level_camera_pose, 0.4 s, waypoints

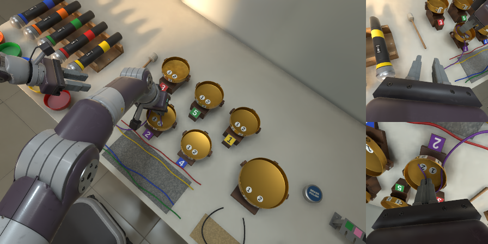R -8 685 337, 26 96 14, -95 22 23, 3. L -251 641 402, 71 65 27, 36 -1 -93, 30. Camera 749, 9 91 40, 100 -10 0
R498671334526596514405522523003 L437660351571565527536499407030

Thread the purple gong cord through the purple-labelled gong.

R496669333526596514405522523000
